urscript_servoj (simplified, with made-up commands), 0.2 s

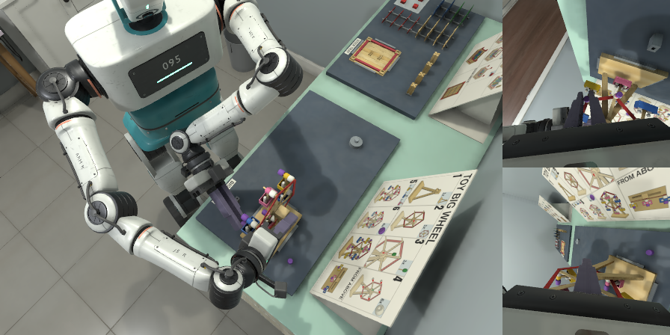R joints 74 14 -64 43 -58 83 8, 570 28 186, -22 84 -50, 12 -48 -87, 0. L joints 98 -11 -121 108 -146 95 -15, 486 -72 142, 90 -2 -43, -22 84 -50, 14. Torso joints 362. Base. Camera 744 -178 972, -39 24 -89, 60 80 -5
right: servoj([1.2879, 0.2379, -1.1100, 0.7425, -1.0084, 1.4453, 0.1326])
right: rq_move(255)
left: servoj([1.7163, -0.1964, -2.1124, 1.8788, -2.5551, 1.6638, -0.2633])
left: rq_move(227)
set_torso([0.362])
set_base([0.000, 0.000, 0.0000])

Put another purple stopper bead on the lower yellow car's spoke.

left: servoj([1.7138, -0.1998, -2.1189, 1.8605, -2.5545, 1.6608, -0.2685])
left: rq_move(255)
set_base([0.000, 0.000, 0.0003])
